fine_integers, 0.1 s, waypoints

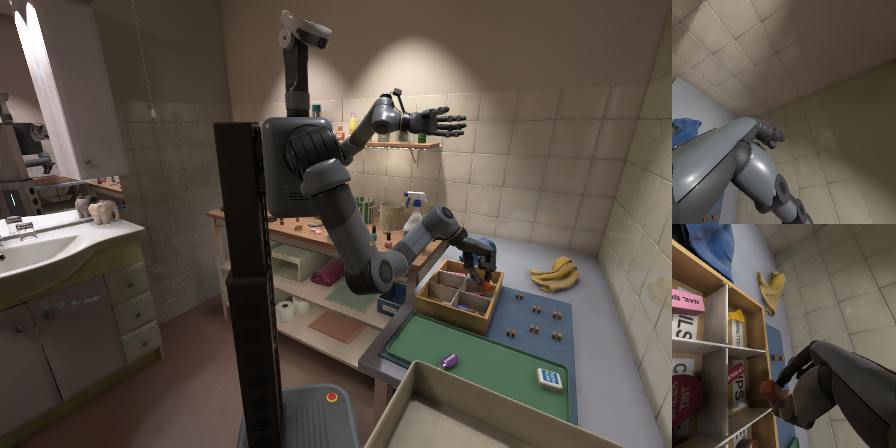R 576 -138 106, 7 -50 -87, 100 -1 9, 5, tips 16 31 123, 25 60 125, 6 45 63, -14 43 56. L 532 66 568, 59 -79 14, -79 -54 30, 96, tips 17 13 122, 29 -106 123, 6 -107 125, -18 -107 121. Base. Camera 32 -875 552, 13 94 -32, 99 -14 -1
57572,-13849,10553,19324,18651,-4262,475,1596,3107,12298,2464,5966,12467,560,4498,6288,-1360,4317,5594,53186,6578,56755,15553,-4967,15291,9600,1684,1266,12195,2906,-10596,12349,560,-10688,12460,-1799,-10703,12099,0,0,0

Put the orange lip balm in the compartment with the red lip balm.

57633,-13768,7997,19324,18653,-4280,0,1843,4681,11837,2368,4518,11903,560,4507,6291,-1330,4148,5656,53148,6607,56786,15555,-4959,15287,9600,1683,1261,12197,2905,-10594,12350,560,-10685,12460,-1799,-10704,12098,-32,-1,-1
